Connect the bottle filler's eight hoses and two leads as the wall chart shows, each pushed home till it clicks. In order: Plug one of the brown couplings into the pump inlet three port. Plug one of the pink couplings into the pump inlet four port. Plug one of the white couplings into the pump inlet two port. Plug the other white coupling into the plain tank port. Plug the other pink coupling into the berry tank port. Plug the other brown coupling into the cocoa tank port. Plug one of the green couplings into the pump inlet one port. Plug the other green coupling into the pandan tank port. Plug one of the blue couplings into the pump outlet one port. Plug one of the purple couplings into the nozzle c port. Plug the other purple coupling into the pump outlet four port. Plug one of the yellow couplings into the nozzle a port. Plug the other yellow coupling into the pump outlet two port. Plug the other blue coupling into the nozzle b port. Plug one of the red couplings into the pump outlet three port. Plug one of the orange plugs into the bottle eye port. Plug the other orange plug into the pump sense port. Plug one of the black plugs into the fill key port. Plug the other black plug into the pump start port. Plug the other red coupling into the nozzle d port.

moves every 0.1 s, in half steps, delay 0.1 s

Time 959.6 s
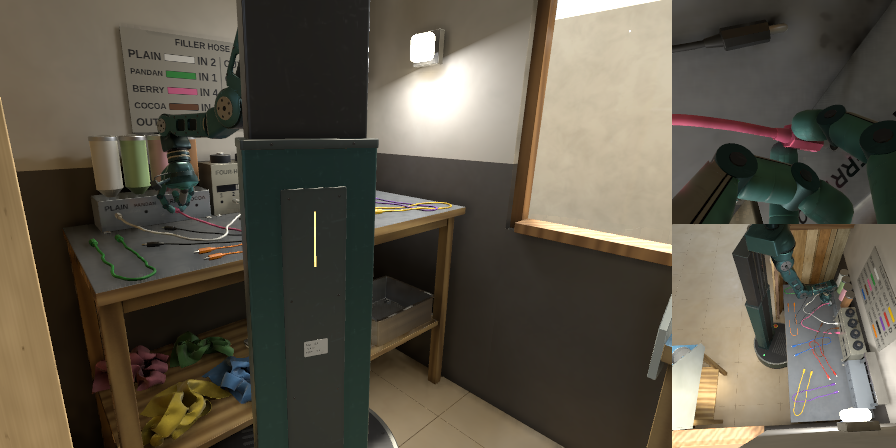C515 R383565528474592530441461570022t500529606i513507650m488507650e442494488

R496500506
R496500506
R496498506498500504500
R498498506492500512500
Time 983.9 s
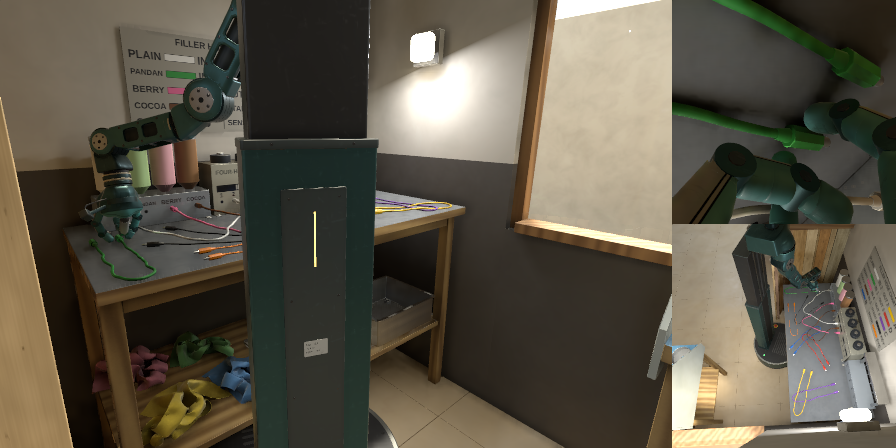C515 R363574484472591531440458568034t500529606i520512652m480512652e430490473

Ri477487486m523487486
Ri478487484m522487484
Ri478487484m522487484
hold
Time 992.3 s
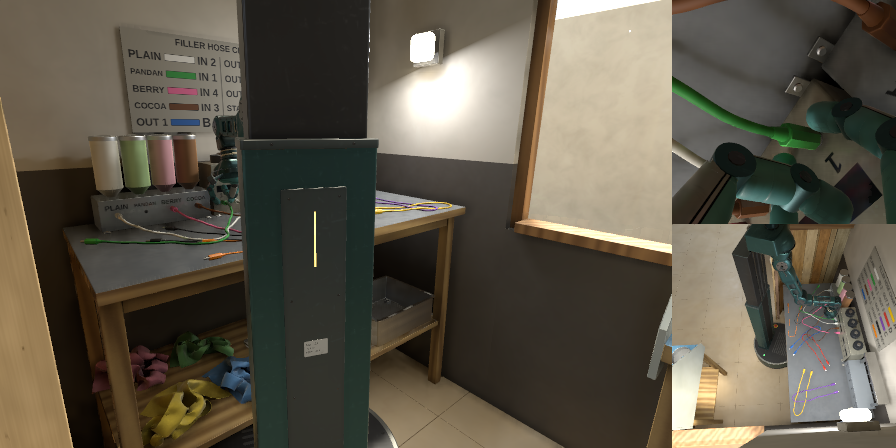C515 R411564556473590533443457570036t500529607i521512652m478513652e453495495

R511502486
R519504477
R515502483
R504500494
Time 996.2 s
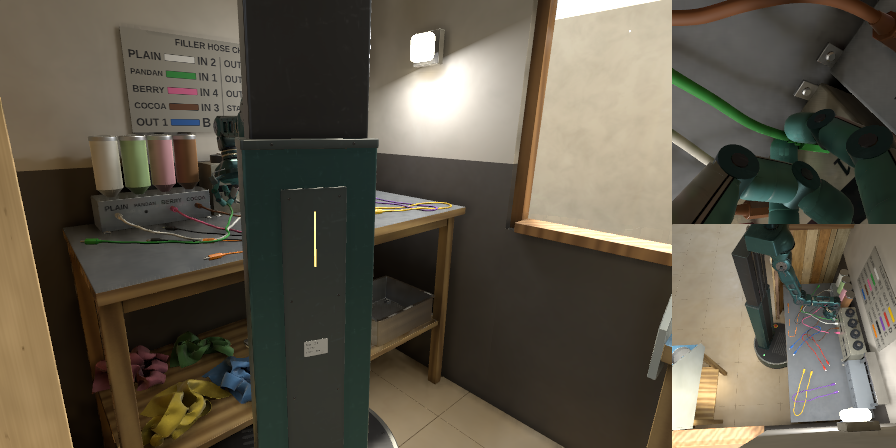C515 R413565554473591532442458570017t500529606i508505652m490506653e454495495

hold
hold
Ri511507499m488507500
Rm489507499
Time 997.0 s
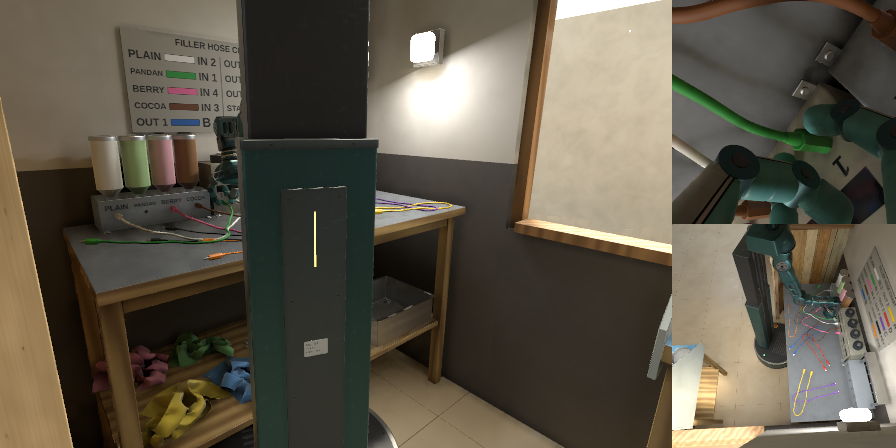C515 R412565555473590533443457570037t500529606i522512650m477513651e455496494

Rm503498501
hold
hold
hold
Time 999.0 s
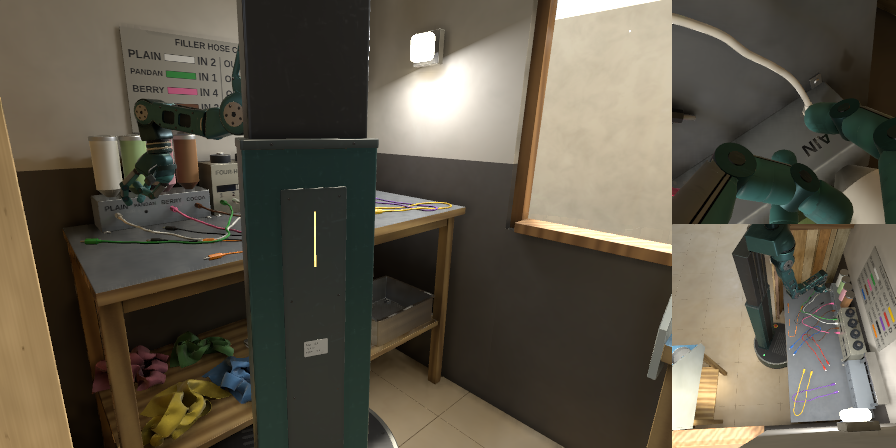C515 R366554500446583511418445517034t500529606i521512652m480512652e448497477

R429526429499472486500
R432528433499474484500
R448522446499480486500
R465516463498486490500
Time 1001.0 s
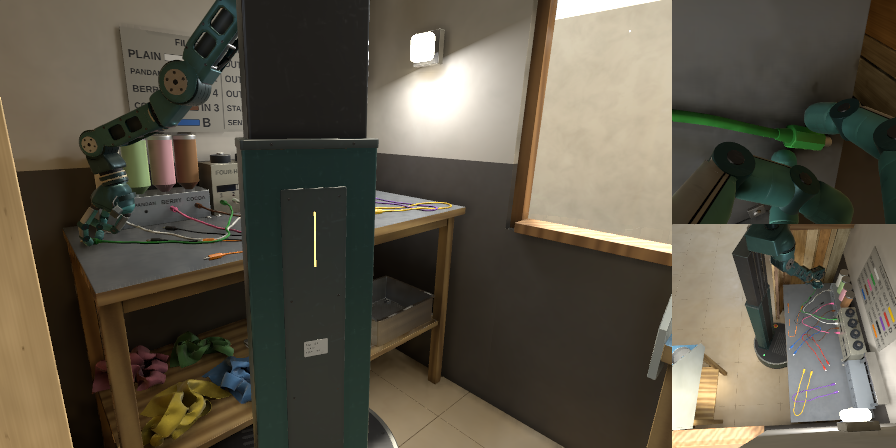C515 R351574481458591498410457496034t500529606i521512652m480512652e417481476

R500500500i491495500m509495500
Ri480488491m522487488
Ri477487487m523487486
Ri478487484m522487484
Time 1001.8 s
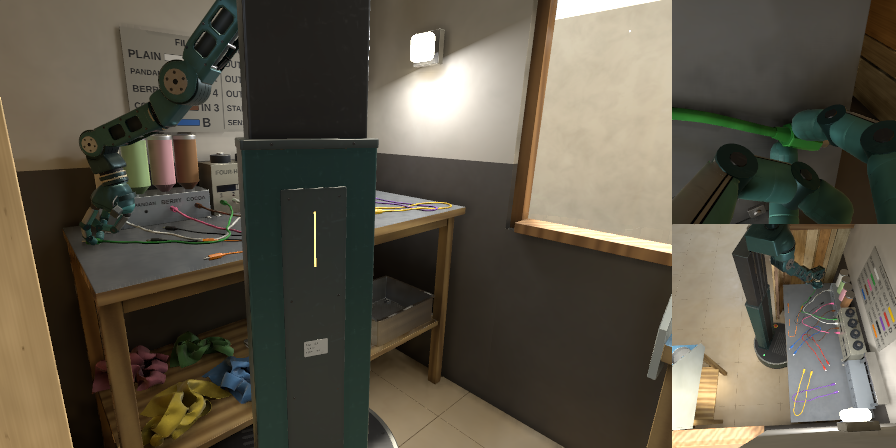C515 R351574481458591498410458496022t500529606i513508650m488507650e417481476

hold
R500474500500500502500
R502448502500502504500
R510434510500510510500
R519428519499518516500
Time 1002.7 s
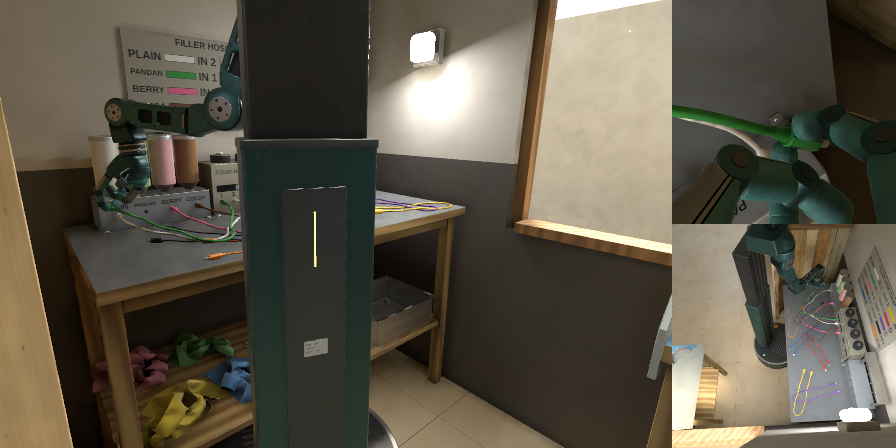C515 R360553491446582516421443524022t500529606i513508650m489507650e440495475

R555512578496574494500
R545534578489568484500
R522540565487548483500
R498538548490524490500
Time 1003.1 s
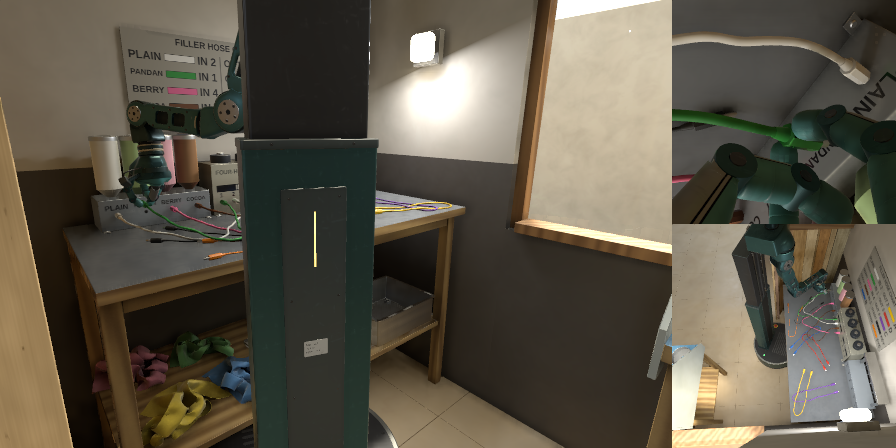C515 R372557509465587536441450563022t500529606i513508650m489507650e445496477

R491524528494508494500
R496508510498502498500
R500500500
hold
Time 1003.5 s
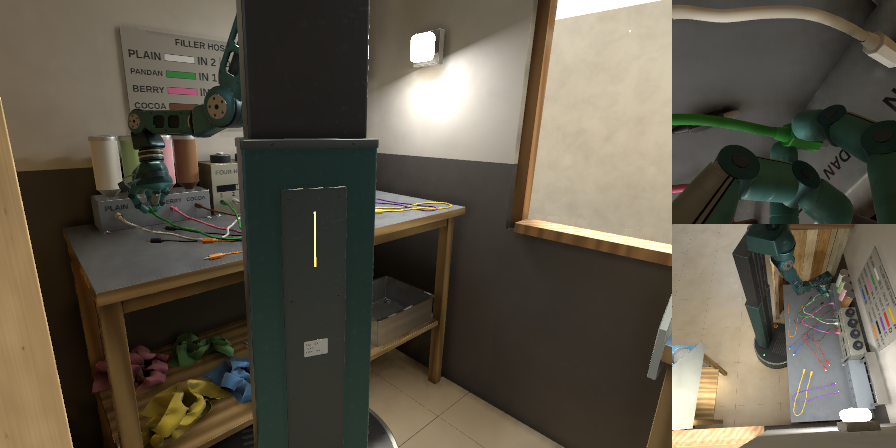C515 R370562514471589535444455569022t500529606i513508650m489507650e438493482

hold
R498506506498498498500
R494512510496498496500
R492514512494498496500
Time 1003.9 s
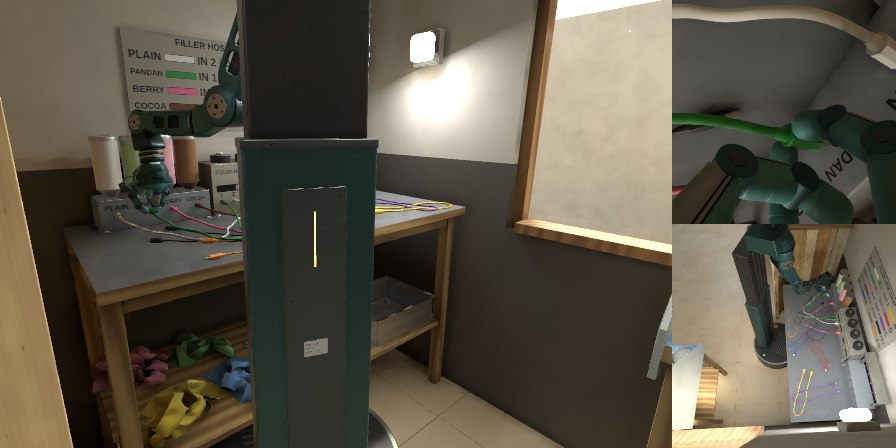C515 R370563514472590534443456569022t500529606i513508650m489507650e438493482

R492512512494498496500
R494506510
R496502508
R496500506
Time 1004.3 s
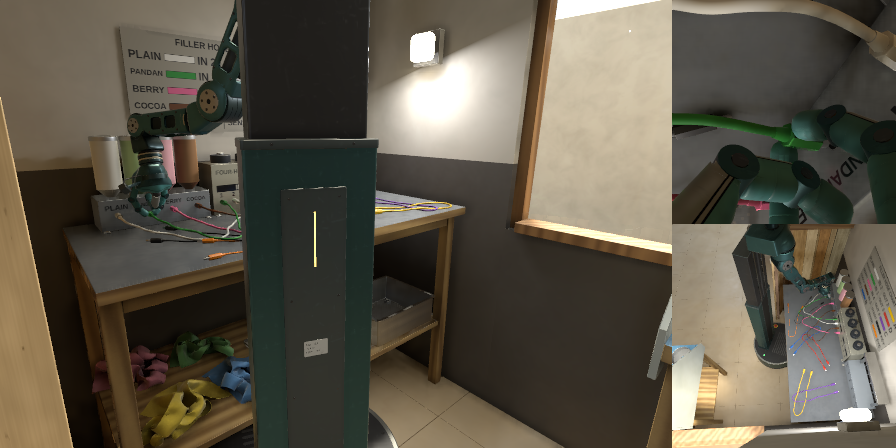C515 R369565516473591531441459570022t500529606i513508650m489507650e433490485

R496498506
R496500506
R496500506498500502500
R496500506494500508500
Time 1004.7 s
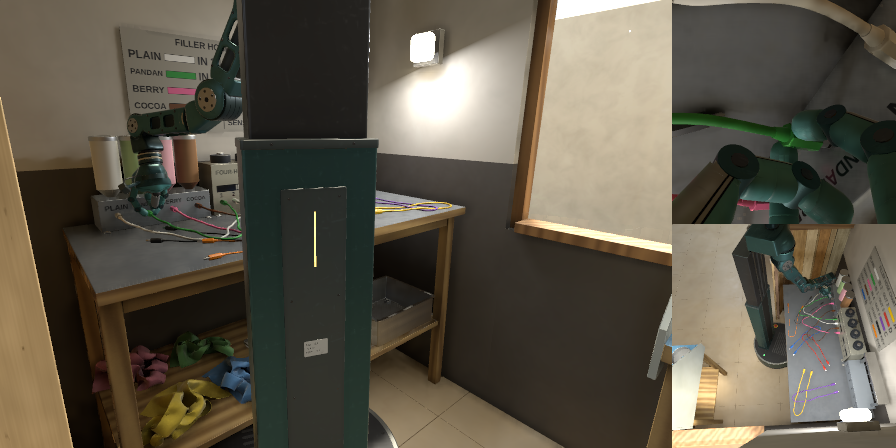C515 R368565518473591531441459570022t500529606i513508650m489507650e432489486

R496500506492500512500
R496498506498500504500
R494498506508500492500
R494498506508500490500
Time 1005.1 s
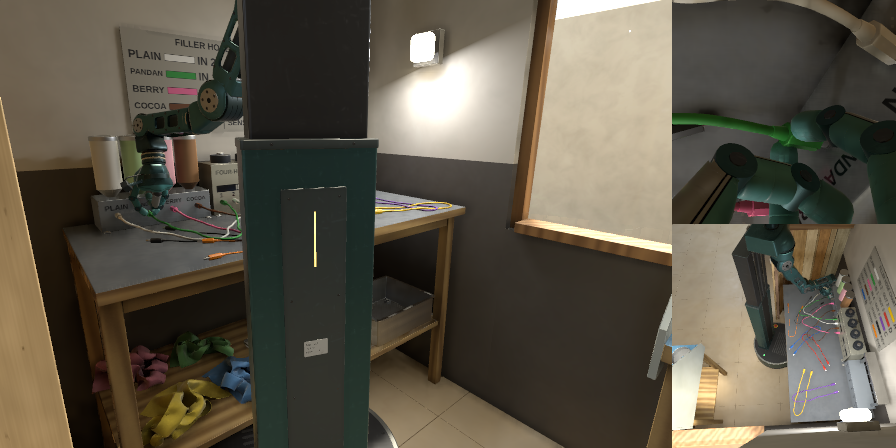C515 R367565518470591528442459571021t500529606i512507650m489506649e433490487

R494498504
hold
hold
R494498510494500510500
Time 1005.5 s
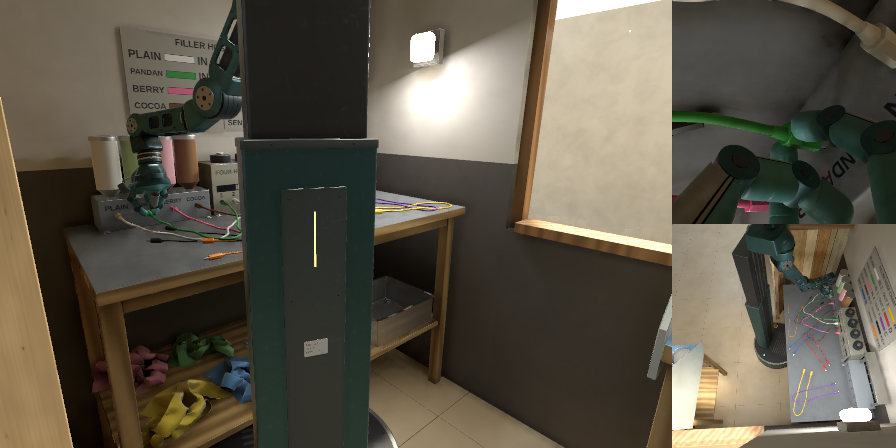C515 R367565518473592530441460570021t500529606i512507650m489506649e430488487

R491498514491500514500
R487498514506500496500
R484498511521500477500
R484496511512502488500
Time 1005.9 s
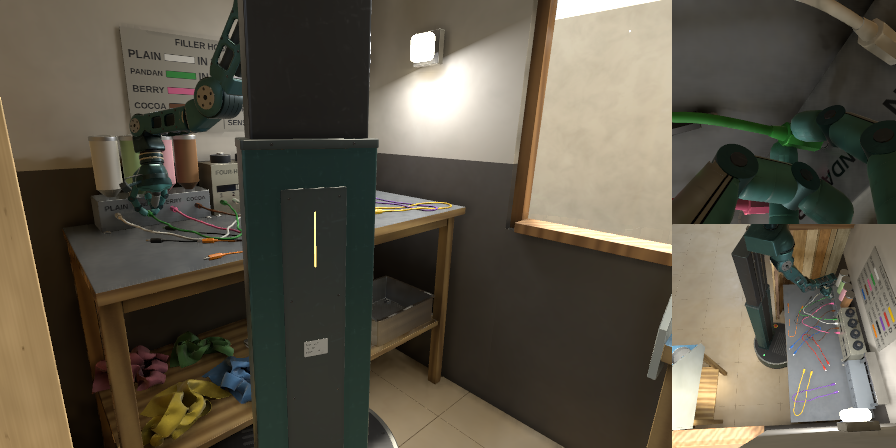C515 R367565519474592530440460569021t500529606i513507650m489506649e430488488

R490496512498502508500
R496498508494500512500
R498498504
R498498502
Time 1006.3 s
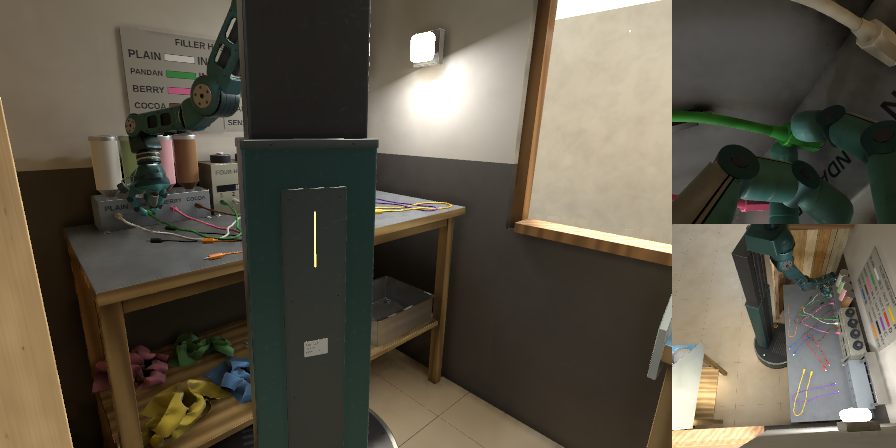C515 R367565519474592530441460570021t500529606i512507650m489506649e429487488

hold
hold
Ri496498496m505497495
Ri511506498m489506498
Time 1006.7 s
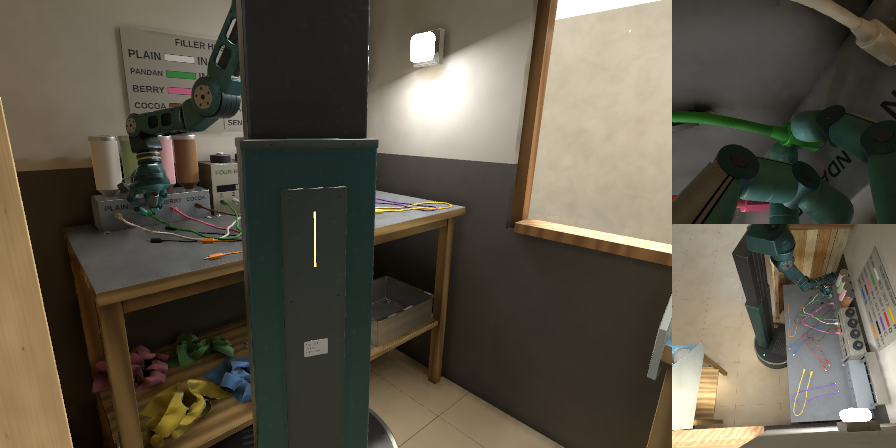C515 R367565519474592531441460570021t500529606i513507650m489506649e430488488

hold
Ri511506497m489506497
Ri506504502m492505502
Ri500500504m498501504
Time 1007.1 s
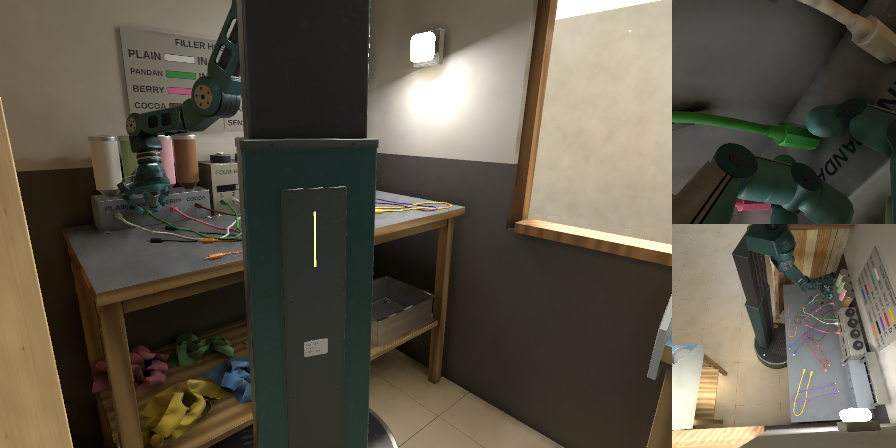C515 R366565519473591531441459570037t500529606i523513646m479512646e429488488

Ri497498505m502499505
Ri496498503m503498504
hold
hold
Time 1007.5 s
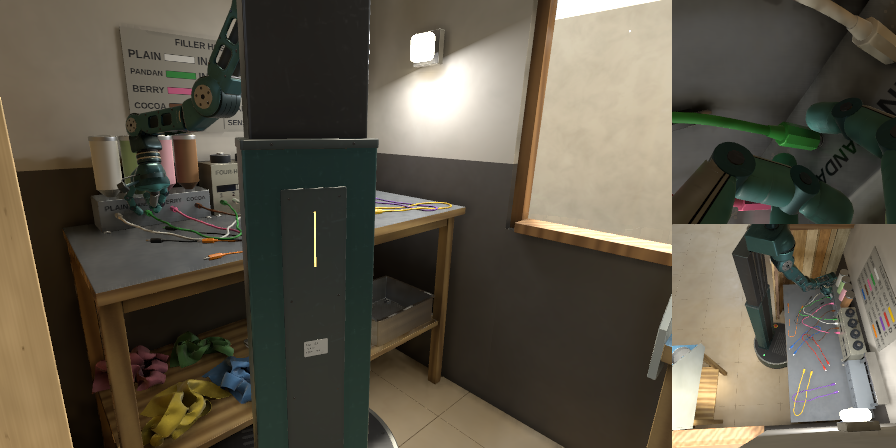C515 R366565519473591531441459570036t500529606i521512652m478513652e429488488

Rm501499500
hold
R502500498
R506502492502502502500
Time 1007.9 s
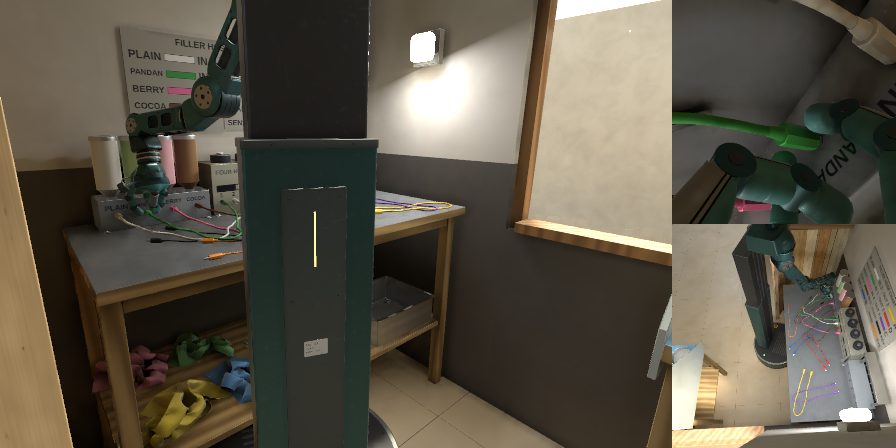C515 R366565519473591531441459570035t500529606i521512652m479512652e429488488

R513502484
R515502483
R513502484500502500500
R508502490
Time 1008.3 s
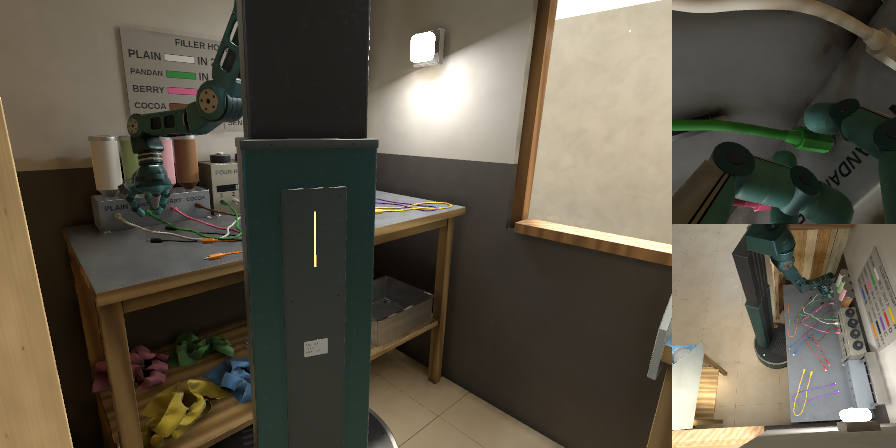C515 R369565516473591532442458570035t500529606i521512652m479512652e433490486

hold
hold
Ri491495500m509495500
R500500500i484491497m516491497
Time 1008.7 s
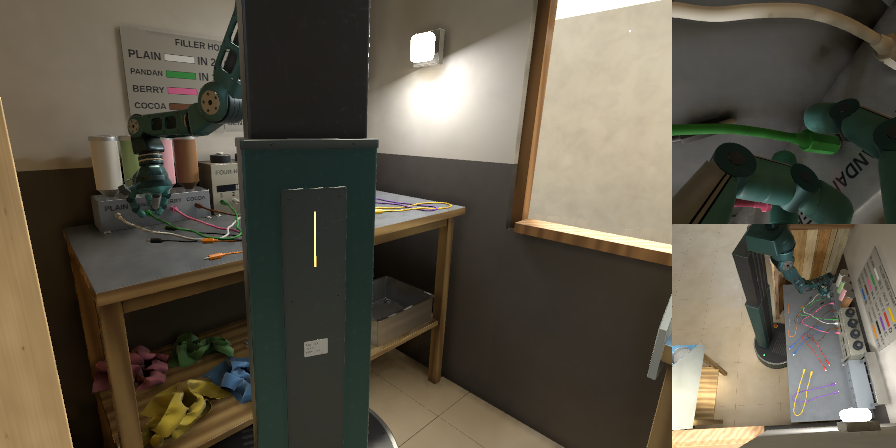C515 R369565516473591532442458570034t500529606i521512652m480512652e434491485

Ri483490496m517490496
Ri487492495m513492495
Ri486492493m515491492
Ri483490490m518490489
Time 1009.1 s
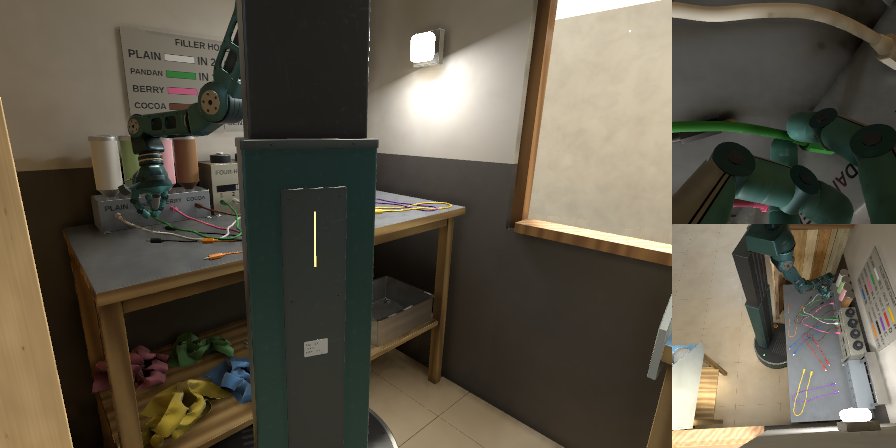C515 R369565515473591532442458570018t500529606i510506652m490506652e434491485

hold
hold
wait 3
R492498510496500506500
R485496517494500510500
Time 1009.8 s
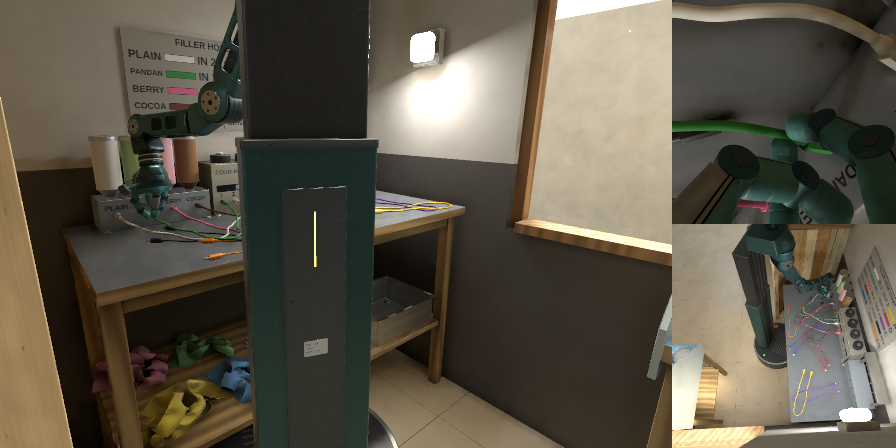C515 R369565516473591532442458570017t500529606i509505652m491505652e434491485

R479496523500500504500
R473494527508500496500
R467492529512500490500
R465492533514502491500
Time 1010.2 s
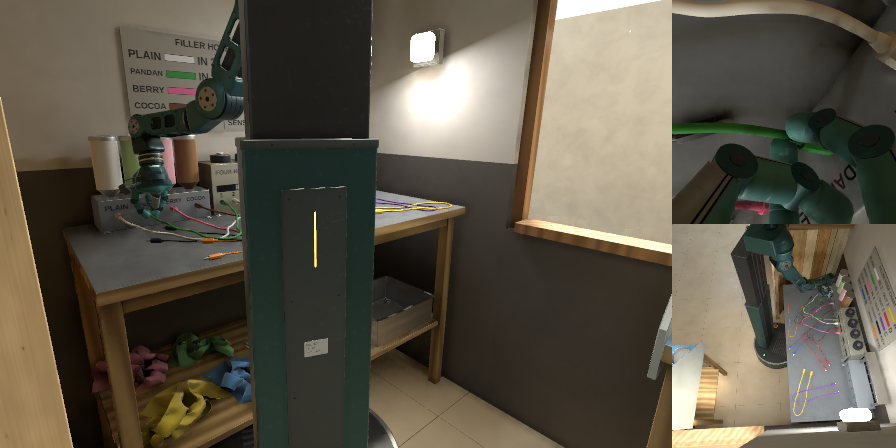C515 R369565516475592531441460570017t500529606i509505652m491505652e432489486

R465490535506502502500
R467490537497500514500
R466490541493500522500
R464488543495502520500
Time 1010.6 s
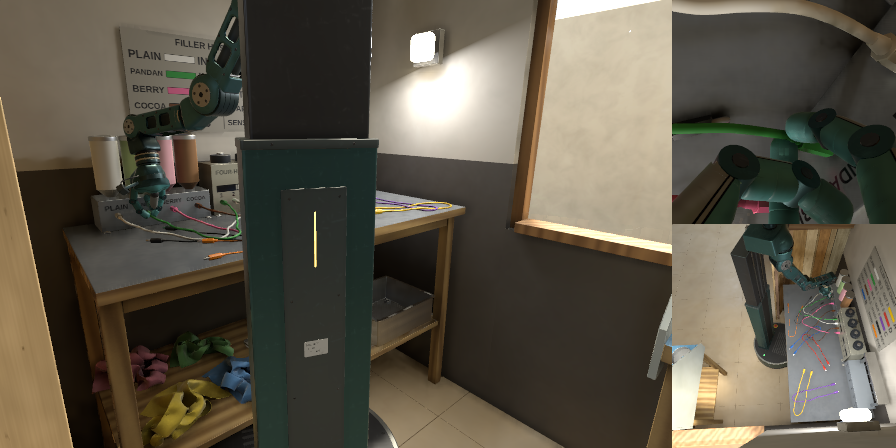C515 R368566517476592529440462570017t500529606i509505652m491505652e428487488

R465490539506502508500
R467494535516502497500
hold
R469494535506502506500
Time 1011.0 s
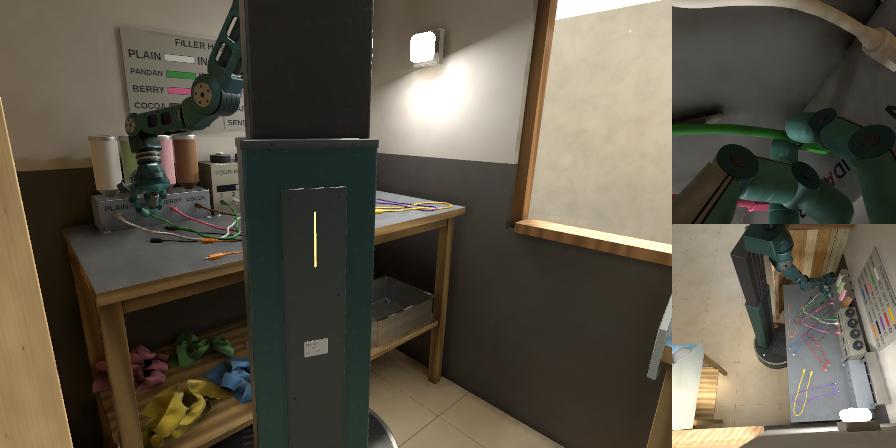C515 R367565517476592531440461570017t500529606i509505652m491505652e428487488

R477496525502502508500
R485500515
R492502508
R498502504
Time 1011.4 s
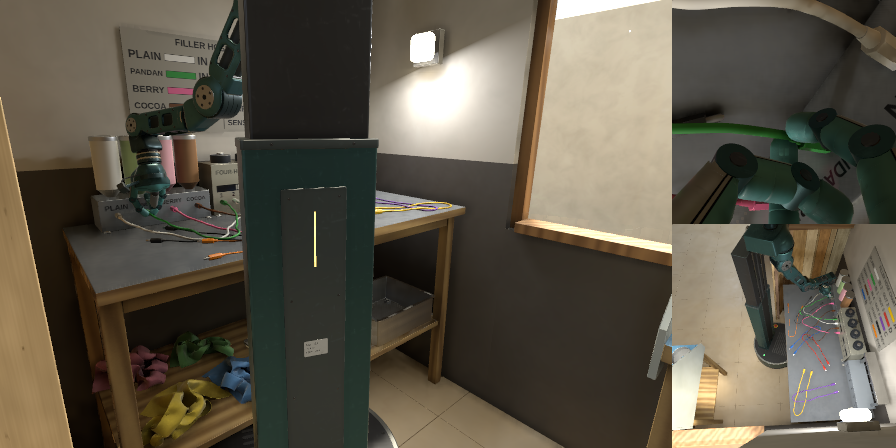C515 R368565517474591531441460570017t500529606i509505652m491505652e430488487

R498502504
hold
R496502504
hold
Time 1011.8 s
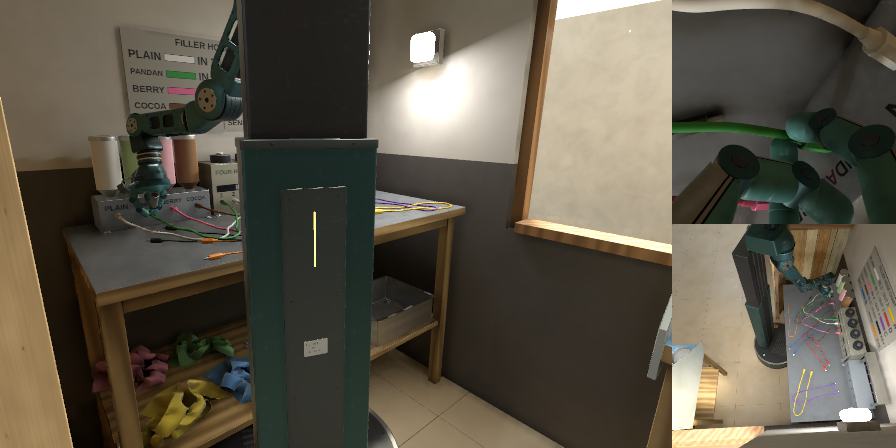C515 R368565517473591532442458570017t500529606i509505652m491505652e432489486

Ri500500498m500500498
Ri511507499m489507499
R496502504
R498500504i511507498m489507498
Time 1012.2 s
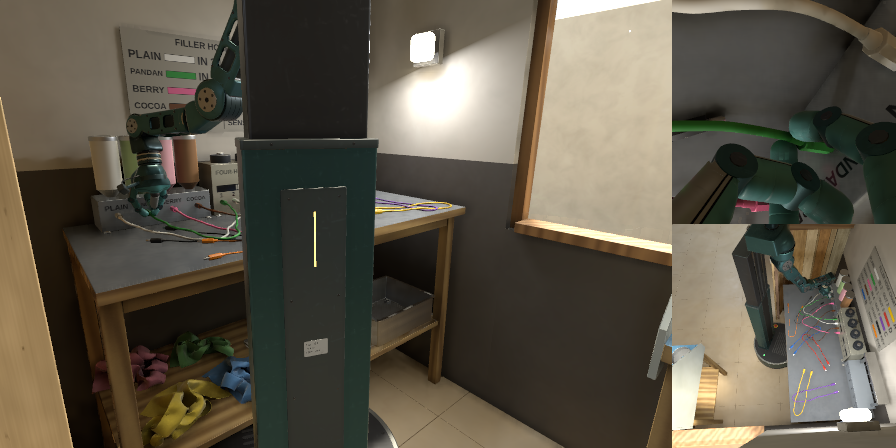C515 R367565517473591532442458570024t500529606i514508651m486508651e432489486

Ri508504501m492505501
Ri502501502m497502502
Rm500500502
Ri498499501m502499501
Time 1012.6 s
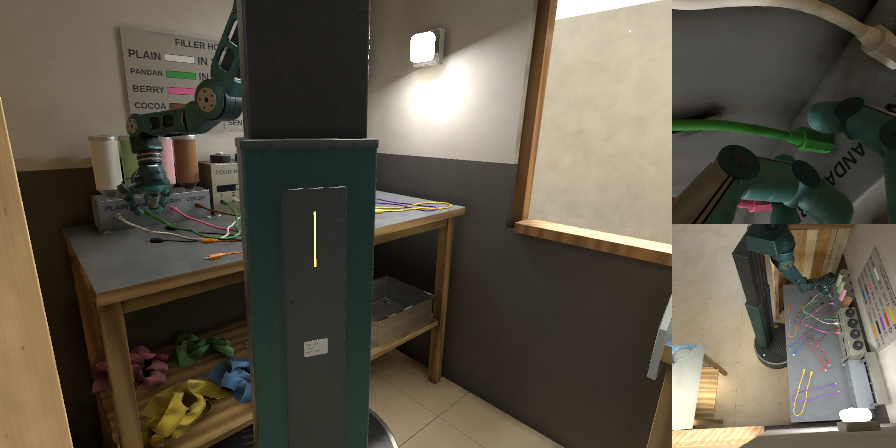C515 R367565518473591532442458570038t500529606i523513652m477513652e432489486

hold
hold
R512480492508504506500m501499500
R533460485516508513500
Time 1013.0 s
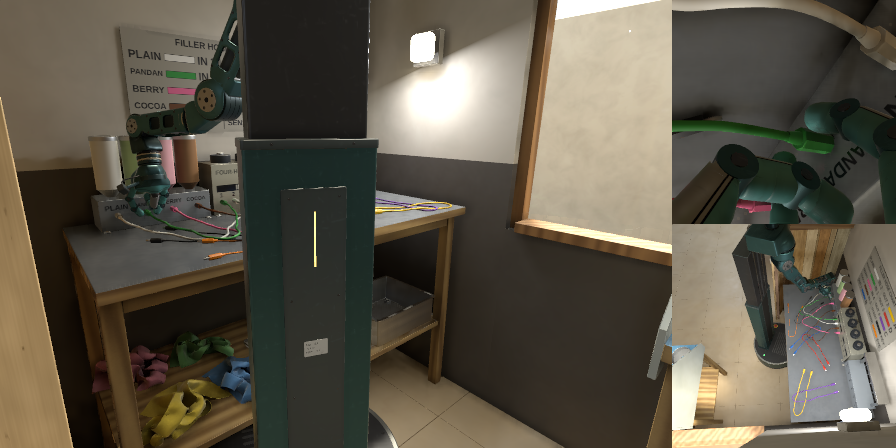C515 R367564517473590533443457570035t500529606i521512652m479512652e432489486

R564458492516520511500
R590464505514532509500
R602472514510540506500
R607478520508544504500
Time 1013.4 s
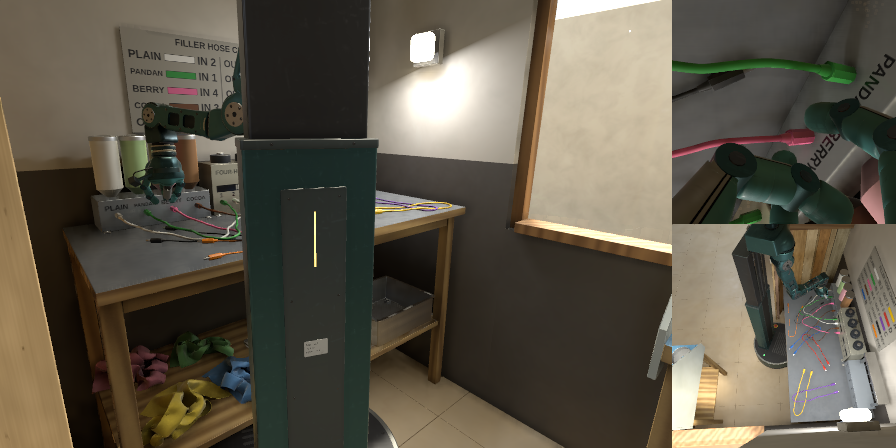C515 R382556517473584547459446573035t500529606i521512652m480512652e449497478

R607484522508544502500
R605488522506544500500
R605492522504544500500
R605496522502544500500
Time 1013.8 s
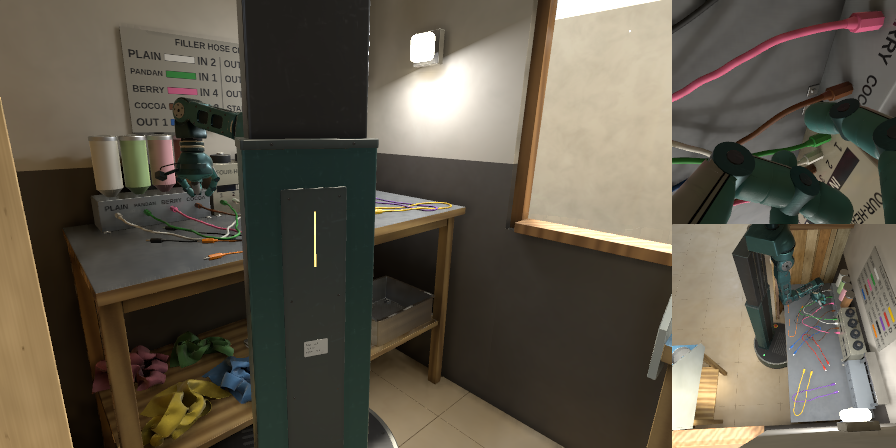C515 R406552522489581557486442580035t500529606i521512652m480512652e466501472

R605500524500544498500
R605500526500544498500
R605502526498544500500
R605504524494544502500
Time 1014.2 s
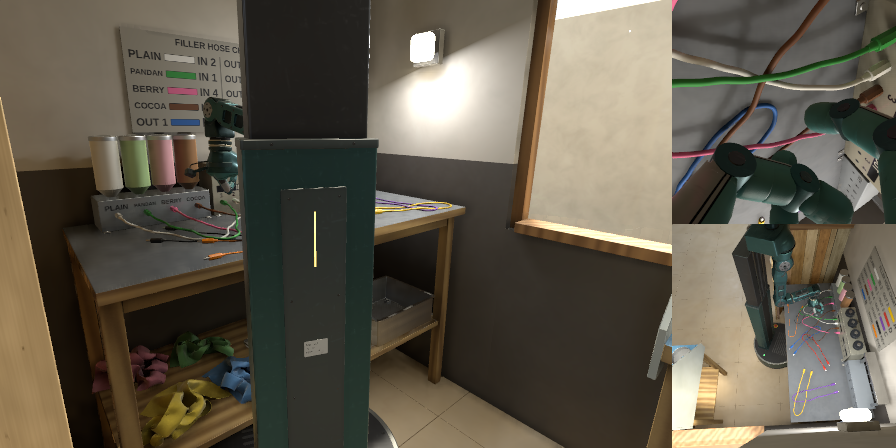C515 R430552527508582557512442581035t500529606i521512652m480512652e475501466

R605506526490544502500
R605508526488544504500
R603508528488544506500
R599508528486540505500
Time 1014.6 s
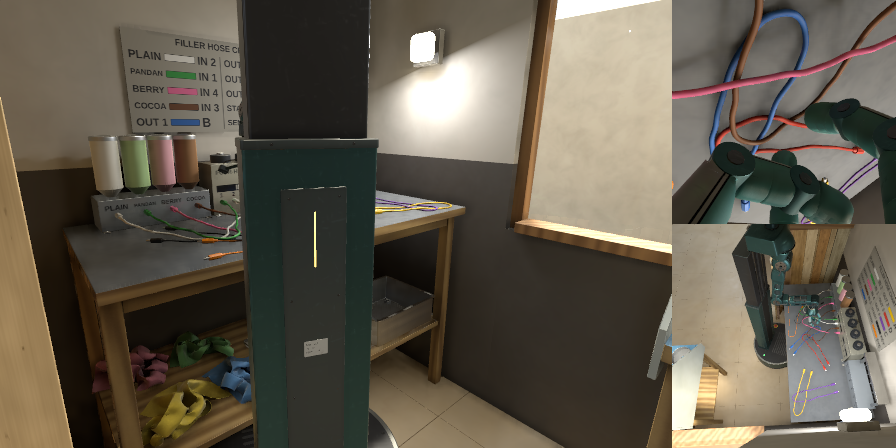C515 R453553532522586545541450576035t500529606i521512652m480512652e476500461

R579508523488532506500
R555506516492524506500
R528504507
R508500502
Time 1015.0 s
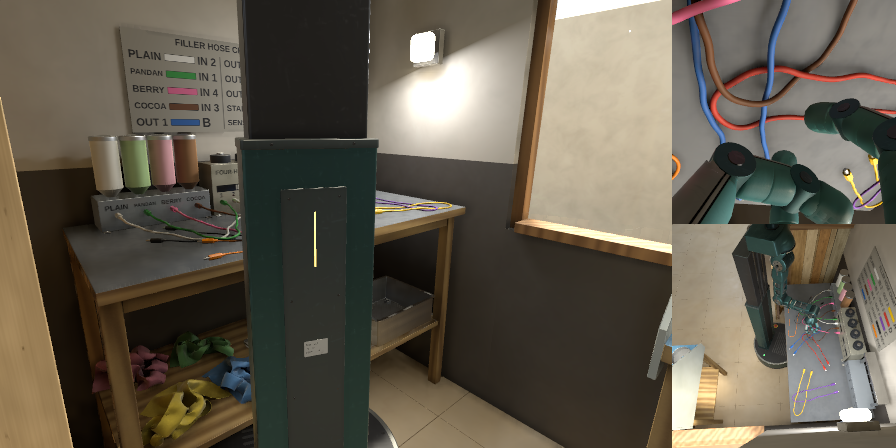C515 R469555536527591532559458569035t500529606i521512652m480512652e472501464

hold
hold
R524494499508514492500
R552490498515530485500
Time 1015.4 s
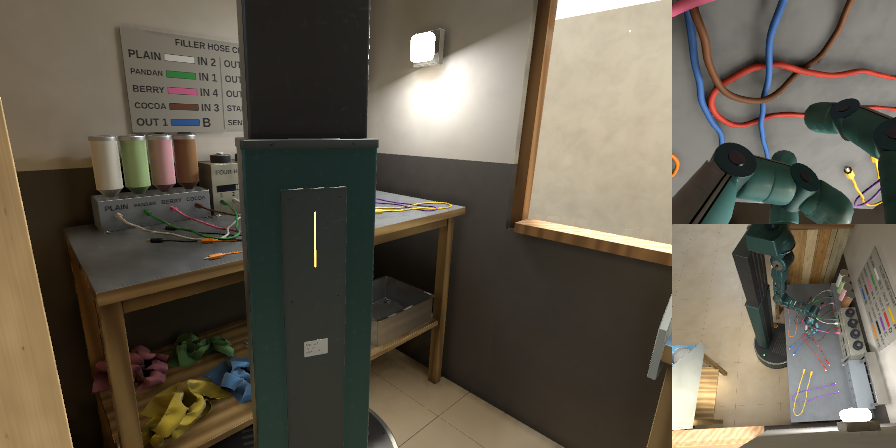C515 R470555536528590533559457568034t500529606i521512652m480512652e472501464

R578488497515544481500
R596488496513552480500
R606494496508556488500
R610506498502558500500
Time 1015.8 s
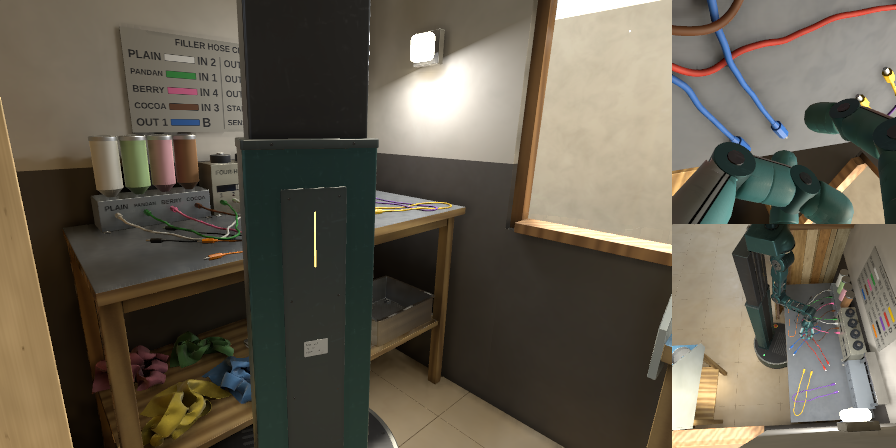C515 R488552535550582528571443540035t500529606i521512652m480512652e471500460

R606526500496554512500
R598540500493550522500
R576540501495538522500
R552530500499526518500
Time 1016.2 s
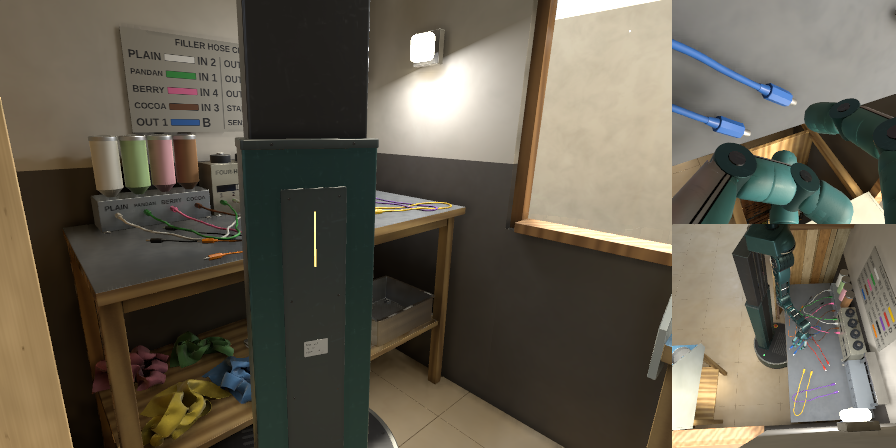C515 R510559534547588506587452510034t500529606i521512652m480512652e472501470

R524516499
R504504498500502502500
hold
hold
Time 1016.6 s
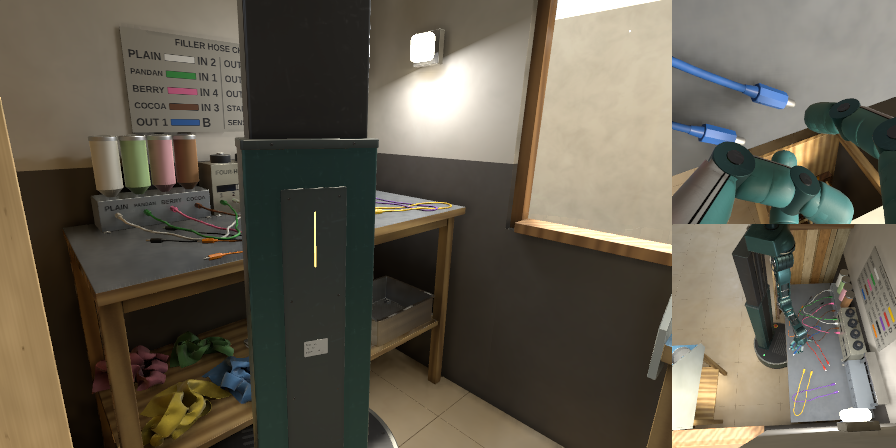C515 R515562534542591502591458503035t500529606i521512652m480512652e475501475

hold
hold
R496516500500502500500
R488534500500504500500
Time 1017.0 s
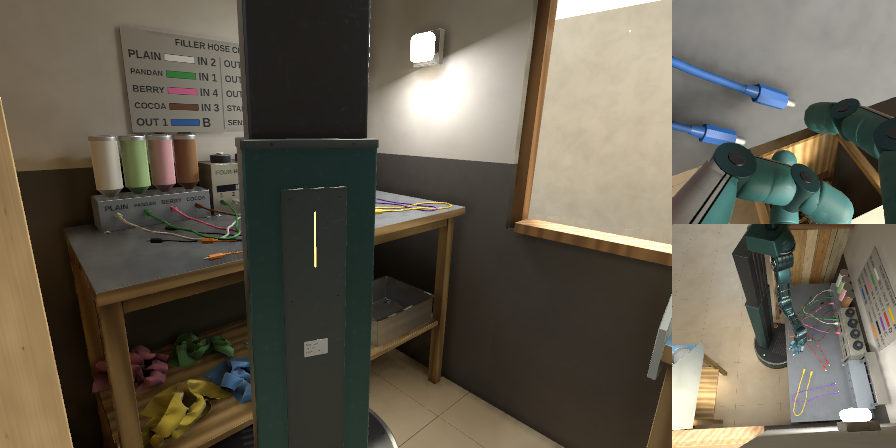C515 R515562534542591502591458503035t500529606i521512652m480512652e475501475

R488542500
R492542500500502500500
R496536502
R498528500
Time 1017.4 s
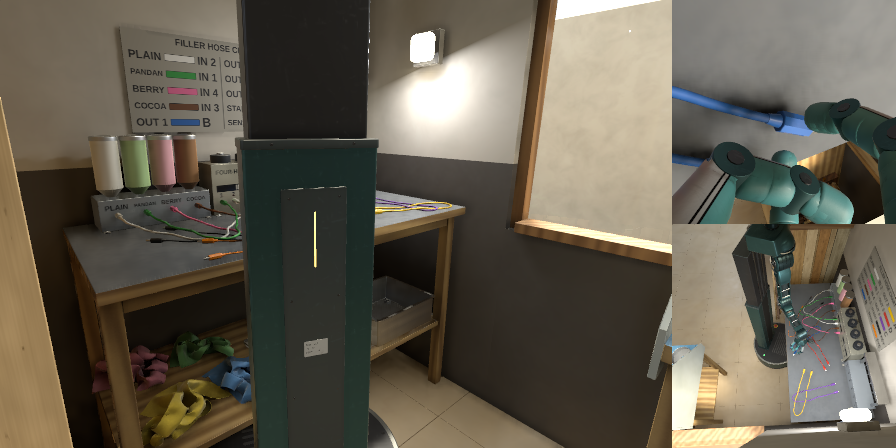C515 R512571534542591500591458502034t500529606i521512652m480512652e474501476

R500514500
R500504500
hold
hold
Ri491495500m509495500
